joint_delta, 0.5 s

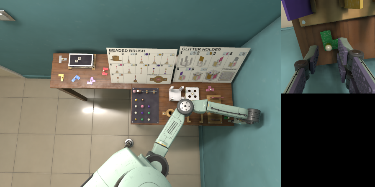R joints -20 88 77 79 -85 -102 -3, 792 -194 43, 0 0 -100, 82 57 0, 30. Torso joints 606. Base. Camera 308 204 1296, 13 12 -98, 71 -71 1

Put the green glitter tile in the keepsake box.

R498487507504511509505470
